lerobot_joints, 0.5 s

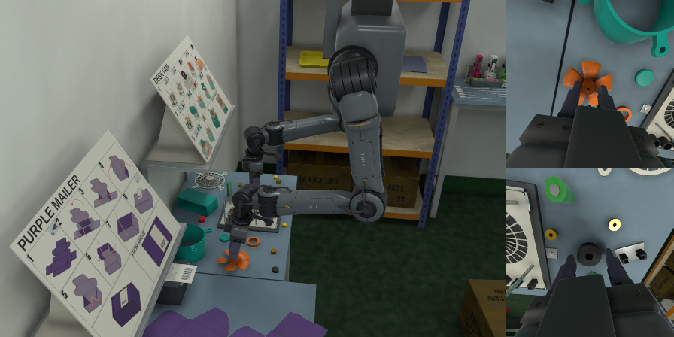R joints -11 3 -10 96 -11 -84 3, 356 -183 31, 0 0 -100, 31 -95 0, 56. L joints -18 8 -7 103 -7 -73 24, 362 234 44, 21 2 -98, 12 -99 0, 35. Torso joints 601. Base. Camera 101 1527 1134, 13 -85 -51, -99 -15 0
{"right_j1.pos": -10.5, "right_j2.pos": 2.9, "right_j3.pos": -9.6, "right_j4.pos": 95.5, "right_j5.pos": -11.5, "right_j6.pos": -84.5, "right_j7.pos": 3.2, "right_grip.pos": 60, "left_j1.pos": -17.6, "left_j2.pos": 8.2, "left_j3.pos": -7.3, "left_j4.pos": 103.2, "left_j5.pos": -7.0, "left_j6.pos": -72.8, "left_j7.pos": 23.8, "left_grip.pos": 37, "t1.pos": 600.6, "forward.pos": 0.0, "left.pos": 0.0, "turn_left.pos": 0.0}

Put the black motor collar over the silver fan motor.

{"right_j1.pos": -9.9, "right_j2.pos": 3.4, "right_j3.pos": -10.5, "right_j4.pos": 92.6, "right_j5.pos": -11.0, "right_j6.pos": -82.0, "right_j7.pos": 3.6, "right_grip.pos": 60, "left_j1.pos": -17.6, "left_j2.pos": 8.2, "left_j3.pos": -7.3, "left_j4.pos": 103.2, "left_j5.pos": -7.0, "left_j6.pos": -72.9, "left_j7.pos": 23.8, "left_grip.pos": 37, "t1.pos": 600.6, "forward.pos": -0.1, "left.pos": -0.1, "turn_left.pos": 0.0}
